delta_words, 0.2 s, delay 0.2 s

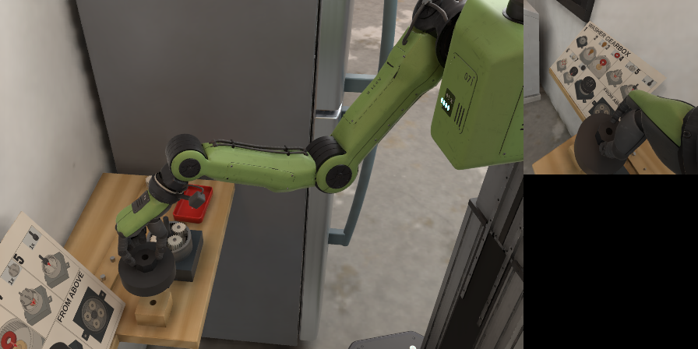R -232 784 677, 1 100 -9, -95 -2 -32, 20, tips 15 22 124, 15 70 125, 6 44 63, -10 42 56. Camera 951, -1 65 76, 100 1 0

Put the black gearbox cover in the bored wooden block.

R down 82 near 10 ccw 1 close 16t501518496i502482495m500500500r500500500
